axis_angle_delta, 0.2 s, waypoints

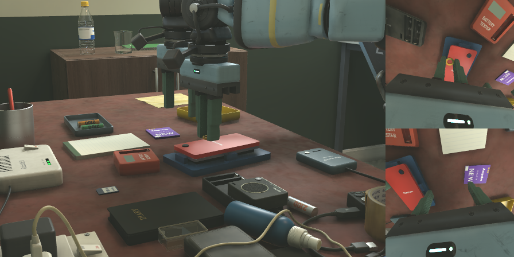R 586 -107 78, 0 0 -100, 18 -98 0, 84. L 601 58 68, 1 1 -100, 19 -98 0, 19. Camera 954 828 300, -37 -89 -26, -92 39 0

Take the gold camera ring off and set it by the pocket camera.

right position: -0.5 3.2 0.0
left position: -2.5 4.3 0.1; rotation: -0.30 0.95 0.05 0.7; gripper: 1.3
